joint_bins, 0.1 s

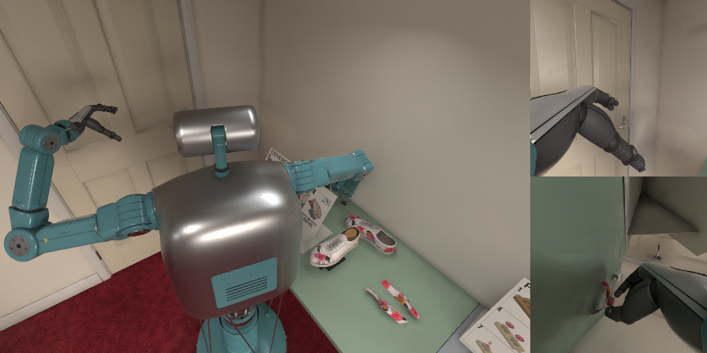R joints 56 75 -120 63 -117 -51 139, 420 -580 36, 78 -32 -54, 41 91 4, 12, tips 15 28 125, 15 66 125, 6 43 74. L joints 34 68 24 126 99 -68 52, 397 275 562, 28 -76 -59, -91 -2 -41, 96, tips 15 12 123, 21 -106 124, 4 -106 125. Torso joints 348. Base. Camera -525 97 1038, 71 -27 -65, -34 -94 2

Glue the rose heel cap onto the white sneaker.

127 127 128 127 129 127 128 34 128 128 128 128 128 128 128 128 128 128 128 128 128 128 128 128 255 128 128 128 128 128 128 128 128 128 128 128 128 128
